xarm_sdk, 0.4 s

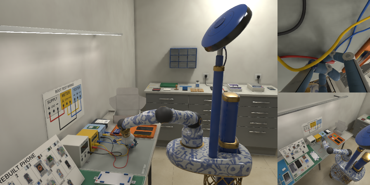R 482 32 10, -8 -45 -89, -15 -88 46, 14, tips 0 29 101, 8 0 129, -8 -1 129. Base. Camera 115 1413 771, 21 -95 -24, -98 -21 -2
arm.set_servo_cartesian([481.6, 32.2, 10.4, 152.6, 0.1, -9.8])
arm.set_gripper_position(82)
arm.move_thumb(0.0, 28.5, 100.7)
arm.move_index(8.2, -0.5, 129.0)
arm.move_middle(-7.8, -0.6, 129.0)
base.move(0.0, 0.0, 0.0)

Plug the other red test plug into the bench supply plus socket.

arm.set_servo_cartesian([500.9, 66.7, 58.7, 152.7, 0.1, 3.8])
arm.set_gripper_position(84)
arm.move_thumb(0.0, 28.4, 100.8)
arm.move_index(-8.5, -0.9, 117.1)
arm.move_middle(8.1, -1.9, 117.1)
